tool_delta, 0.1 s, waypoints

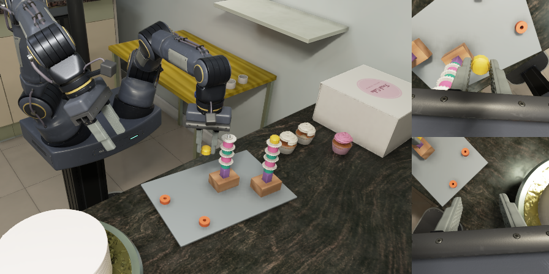R -173 485 683, 48 88 -6, -14 0 -99, 54. L 37 601 814, 0 100 0, -100 0 8, 26. Camera 786, 3 57 82, 100 -6 0

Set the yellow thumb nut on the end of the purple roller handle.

R500500500500500499500 L443447466500499500474
